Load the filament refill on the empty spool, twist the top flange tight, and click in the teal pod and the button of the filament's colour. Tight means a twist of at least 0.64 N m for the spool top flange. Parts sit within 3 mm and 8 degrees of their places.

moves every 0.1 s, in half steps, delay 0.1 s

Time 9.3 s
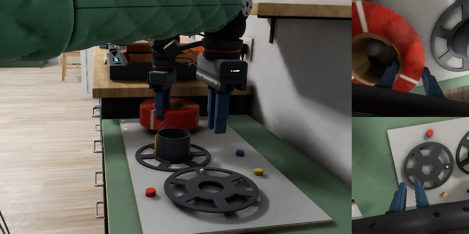C516 R521559411500600500471500596018e437502316 L493573515499600498455498411049e428482619

R502580556e551492540 L495458482502556498500
R502582556 L496462478504554496500
R501578550e552518536 L494466474504554496500
R499572542e548538529 L490468469502556496500
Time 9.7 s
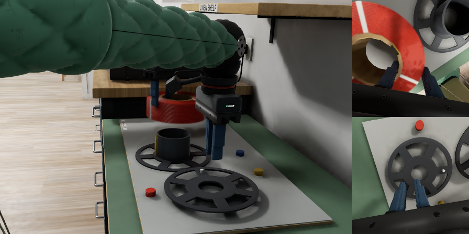C516 R522577422500600500471500596018e446503322 L493567510499600498423498436049e430483617

R498554526e535544518 L490474465502556496500
R499534510e521530511 L490478463504556496500
R498516502 L491482461502556496500
L490484463502554496500
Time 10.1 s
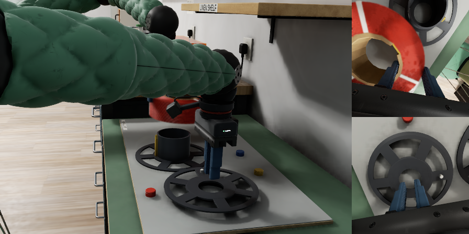C516 R522586425500600500471500596018e449509324 L491564503498600499405498468049e434485613

L490488463500554496500e526514470
L490488463500556496500e526514470
L492488463500556494500e524514470
L493490461500554494500e524516470
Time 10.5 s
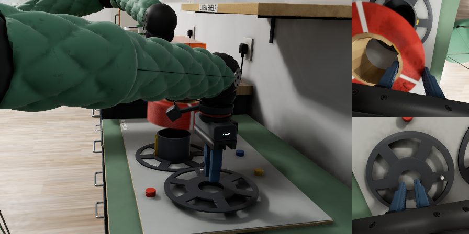C516 R522586426500600500471500596018e449509324 L489563494498600500401498514049e438487608

L491490461498554494500e524518470
L492490463498552496500e522518473
L494494472498542496500e520516475
L495500482498530496500e515516483
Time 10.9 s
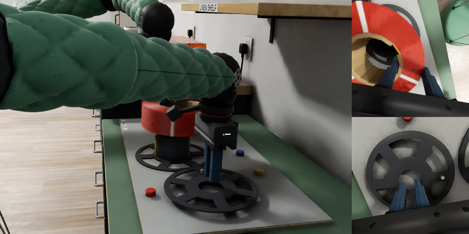C516 R522586425500600500471500596018e449509324 L488563487497600500412497547049e442490602

L497498492498514494500e509512491
Le504510496
L498490500496500494500
hold
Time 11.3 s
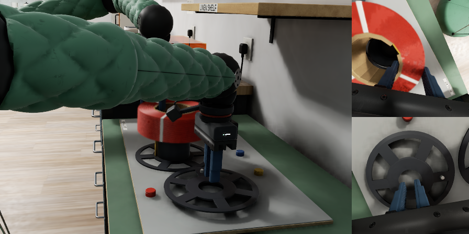C516 R522586425500600500471500596018e449509324 L488564485498600501417498555049e443491601

L498490500494500494500
hold
hold
hold
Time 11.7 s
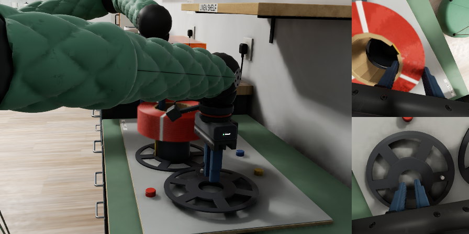C516 R522586425500600500471500596018e449509324 L488564485499600500417499555049e442491602

hold
R496494502
hold
R496494502
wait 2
R498506502 L498498500
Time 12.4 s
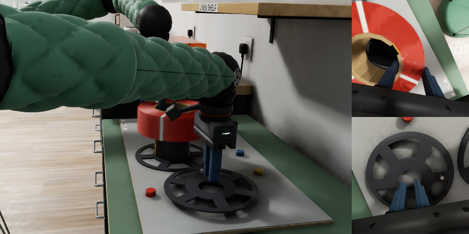C516 R521585426500600500471500596018e449509324 L488564485499600500417499555049e442491602

R498518502 L498506500
R498524500 L498512500
R498524500 L498512500
R498524500 L498516500
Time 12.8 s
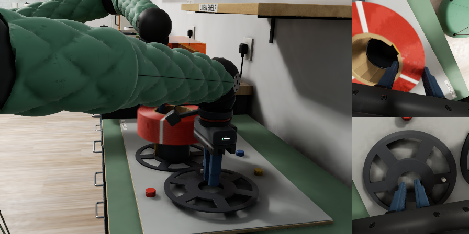C516 R522590426500600500471500596018e450510324 L488567485499600500417499555049e443493602

R498520502 L498520500
R498510502 L498528500e511520491
L498532500
L498526502
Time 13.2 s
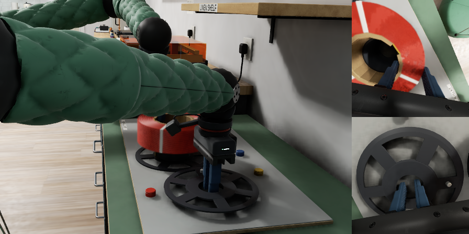C516 R522594426500600500471500596018e450511324 L488575485499600500417499555049e445496601

L498516502
hold
L498494500
hold
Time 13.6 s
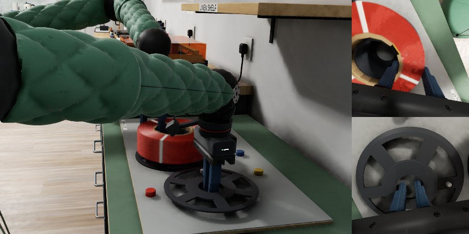C516 R522594426500600500471500596018e450511324 L487578485499600500417499555049e445498602

hold
R498496500500502500517 L500498500500500500511
hold
hold
R498498502
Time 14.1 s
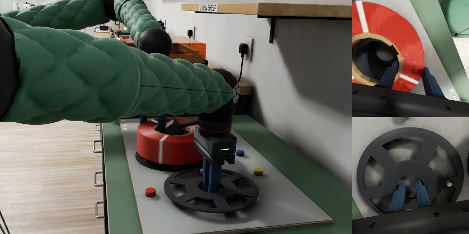C516 R522593425500600500472500596032e450511324 L488578485498600501417498555060e445498601

L498498502
L500496504
L511494515500502496500
R498494502 L528492532502506496500
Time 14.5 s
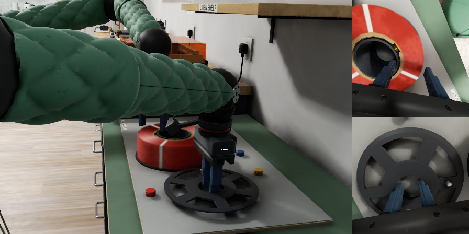C516 R522593425500600500472500596032e450511324 L489578486500600500417500556060e445498602

R498476502 L548492555506510494500
R498450506 L565496573511512493500e493502514
R491422519 L576498583511514491500e491500515
R481410541e516464523 L578498586511514491500
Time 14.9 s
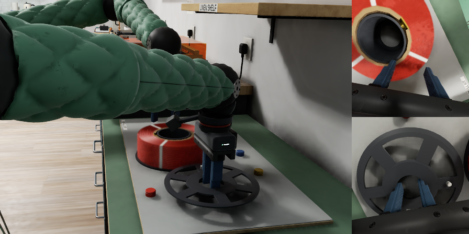C516 R522588426500600500472500596032e450509324 L499578497504600505421500561060e442497606

R469422568e531456540 L578500588511516491500
R462448592 L578504588511516491500
R457474605 L578510590511516491500
R456488609500498500500e559470572 L576512589511514489500
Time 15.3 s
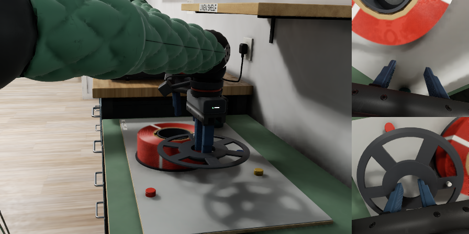C516 R515574444500600500472500596032e457501333 L518579517511599512429500571060e440498611

R452494609e561470580 L574506591511516489500
R455494605e557472580 L568494591509516489500
R455494603e555476580 L560474588509514489500
R459496595500498500500e551480578 L547462577507512488500
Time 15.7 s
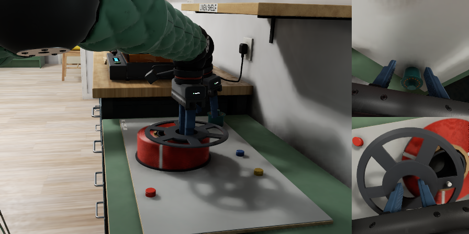C516 R506574466500600500471500596032e467494348 L533579536520597517437500578060e436499617

R471500566e538490561 L529474552505508492500
R481506541 L514496529502504496500
R491504517 L505506510502502498500
hold
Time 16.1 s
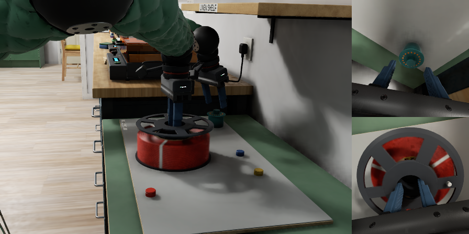C516 R502575476500600499471501596032e472492356 L538577543524595518441500580060e434498619

hold
hold
hold
hold
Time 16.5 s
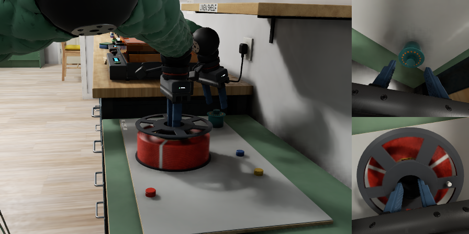C516 R502575476500600500471500596032e472492356 L538577543524595518441500580060e434498619

hold
R498502498 L496502500500500500480
R498506498 L496508500
R498512498 L498514500
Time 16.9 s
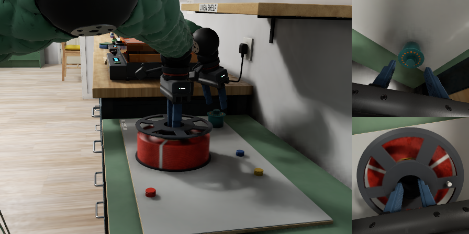C516 R502576476500600500471500596032e472493356 L538578543524595518441500581052e434499619

R498516500 L498518500
R498520502 L498520500
R498520502500502500500 L498518500
R498522502500512500500 L498510502
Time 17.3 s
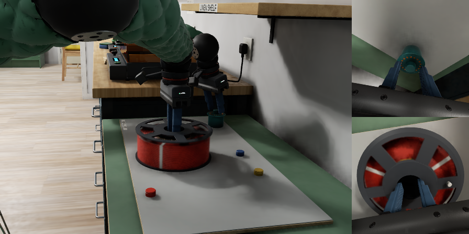C516 R502578475500600500471500596032e473494356 L538582543525595518441500581040e435501619

R498526502500528500500e509506509
R498530502500554500500e511506515
R498532502500580500500e511504515
R498534502500602500500e511506515
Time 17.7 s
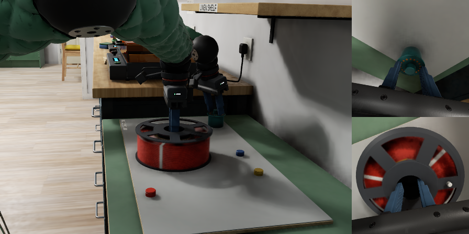C516 R502579475501600500506500600031e473493356 L537583543524595518441500581040e436501619

R498536502500612502500e511504517
R498536502500616502500e511502519
R498538502500616502500e511502517
R498538502498618500500e513502519
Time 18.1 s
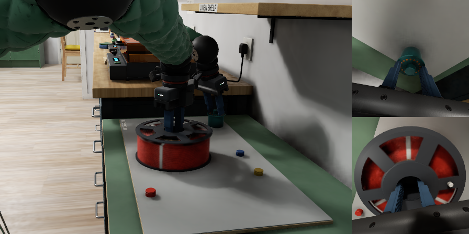C516 R502581476501600501582499558030e472490357 L537583543524595518441500581040e436502619

R498538502498620502500e513500519
R498540502500618502500e513500521
R500538502500618502500e512500523
R500536502498618502500e512498523
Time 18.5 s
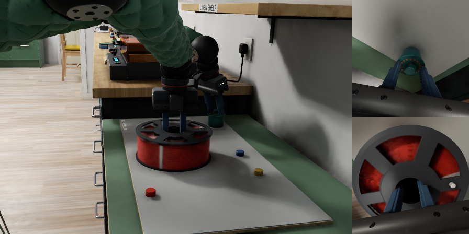C516 R502583476500600501599500489031e472488359 L537583543524595518441500581040e436502619

R500536502498620502500e514500525
R500536500498620502500e514498525
R500538500498620502500e514498525
R500538500498620502500e514498525
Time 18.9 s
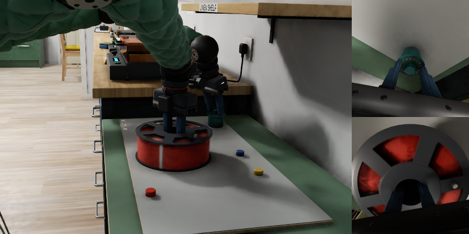C516 R502584476501600501558500419031e472484361 L537583543524595518441500581040e436502619

R498540500500616502500e512500523
R498540500500616502500e512498525
R498540500500618502500e512498527
R498540500500620502500e512496525
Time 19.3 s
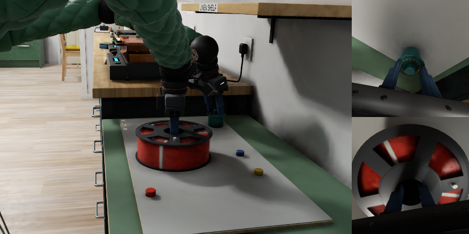C516 R502584476501600500481500402031e471480363 L537583543524595518441500581040e436502619

R498540500502618502500e515506521
R498540500502612502500e522548500
R498540500502602502500e528596478
R498540500502590502500e526596478
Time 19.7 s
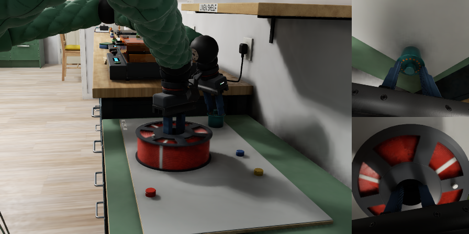C516 R502585475500600499413500450031e473484361 L538583543524595518441500580040e436502619

R498540500502580500500
R498540502502568500500
R498540502502554500500
R498540500502536500500
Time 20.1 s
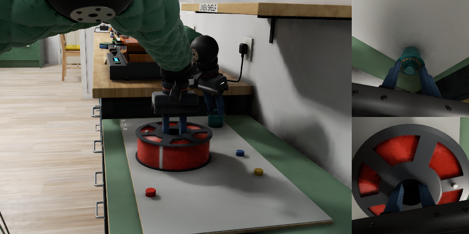C516 R502585476500600500401500489031e473489360 L537583543524595518441500581040e436502619

hold
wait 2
R496518498500504500490 L498498500500500500460
R496502498500500500500
R496498498
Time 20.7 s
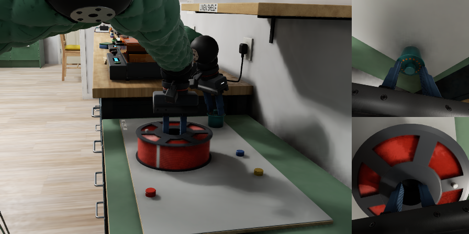C516 R502585476500600500401500490030e473489359 L538583543524595518441500580032e436502619

R496494498
R496478500
R494458498e496484502
R491442481500496498500
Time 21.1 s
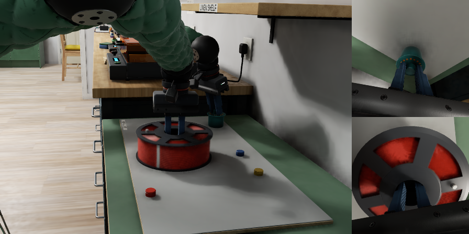C516 R502581475500600500401500490021e472487358 L538583543524595518441500580021e435501619

R487440459500490500500 L496494500
R483462431500486500500 L492482493
R480486408500484500500 L483466485
R477506400500484500500e449538420 L464456465
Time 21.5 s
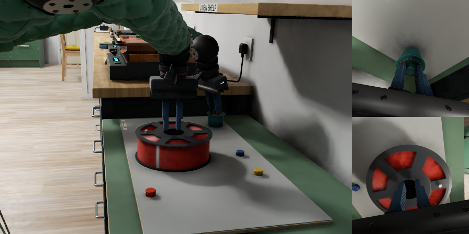C516 R499573462501600501402501481021e462489344 L536580542524595518441500581021e435499619

R475512400498482500500e445542420 L448452446
R475514402498482500500e444564416 L439456430e508472476
R475516402498484500500e442582416 L439464424e514474467
R477518400500484500500 L444468414
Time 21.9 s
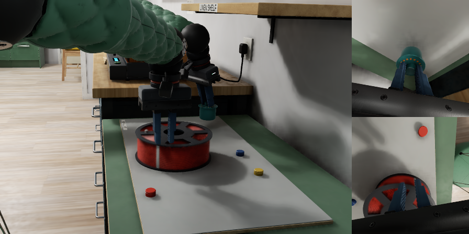C516 R495576444501600500405501470021e448502325 L526572530525595518441500580021e435492616

R477522404500482500500 L448472410500500500500
R482532419498484500500 L450474408
R482542435498486500500e455562461 L452474407
R490540465498492500500 L458478407
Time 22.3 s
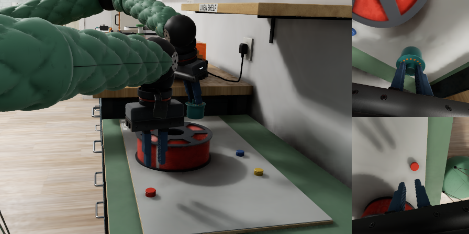C516 R490583424501600501409501458021e434515312 L515566509525595519441500581021e439487606

R495536486 L459476401
R498520500500498500500 L459478399e533486422
L461478401e532486420
R498498502500500500500 L464482407e529492424
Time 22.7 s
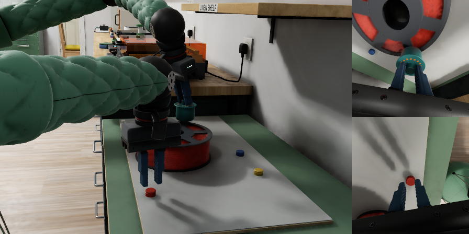C516 R490588422500600500410500456021e433518310 L507562488525595519441500581021e444483592

L469490420e527500432
R498496502 L478504446
L486510469
L495508490
